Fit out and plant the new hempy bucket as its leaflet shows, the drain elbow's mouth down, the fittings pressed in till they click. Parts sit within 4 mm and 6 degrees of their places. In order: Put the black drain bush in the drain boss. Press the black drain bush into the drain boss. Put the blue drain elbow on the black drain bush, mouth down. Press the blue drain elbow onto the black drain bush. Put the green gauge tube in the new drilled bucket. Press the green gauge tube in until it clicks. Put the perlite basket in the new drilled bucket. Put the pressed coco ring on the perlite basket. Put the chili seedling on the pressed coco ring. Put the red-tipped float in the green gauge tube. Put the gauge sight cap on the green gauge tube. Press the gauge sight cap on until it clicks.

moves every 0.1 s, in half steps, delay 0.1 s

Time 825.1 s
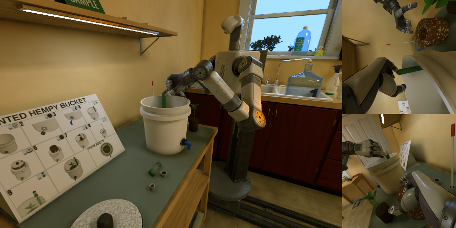C520 R517573507534546418412484455055t515499625i515594625m506544574r490540566l479539559e532571638 L494548457420560491514504401020t515477624i514428625m506457574r490459565l479461559e591572429

L496504498i503506500
L496488498
L498480500
L500472500
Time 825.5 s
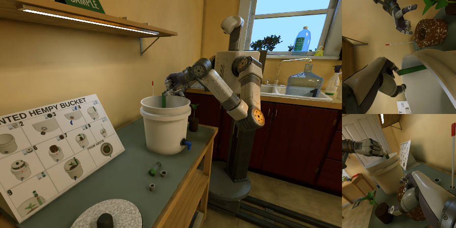C520 R517573506534546418412484455055t515499625i515594625m506544574r490540566l479539559e532571638 L493546457422562490513501401017t515477624i517433625m506457574r490459565l479461559e589570427

L502478500i499500500
L500486500i499497500
L500494500i498496500
hold
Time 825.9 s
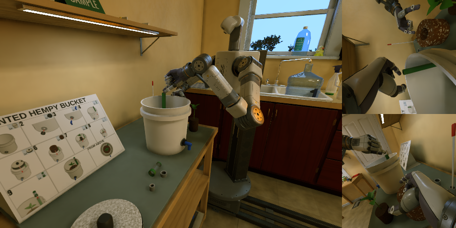C520 R517573506534546418412484455055t515499625i515594625m506544574r490540566l479539559e532571638 L494543457422562490513500401018t515477624i516431625m506457574r490459565l479461559e587568426

hold
hold
L500492498502498500500
L503482492506496500500
L506464476514492501500e496496500
